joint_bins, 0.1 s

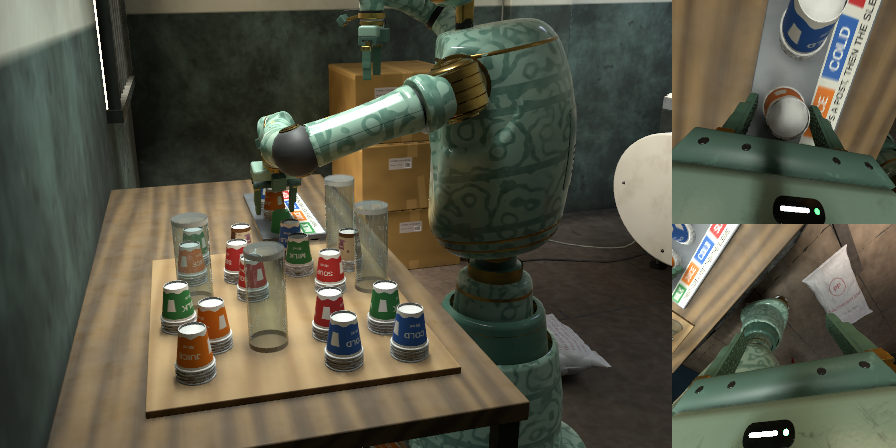R joints 146 63 -103 126 -100 125 -160, 350 -264 327, 0 0 -100, 0 -100 0, 110. L joints 80 32 -84 101 92 -82 33, 517 62 45, 18 -29 -94, -86 -51 -1, 69. Torso joints 272. Base. Camera -34 1534 519, 25 -92 -31, -97 -26 -2

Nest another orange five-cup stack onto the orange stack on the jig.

128 128 128 128 128 128 128 255 133 130 129 131 134 124 130 160 128 128 128 128
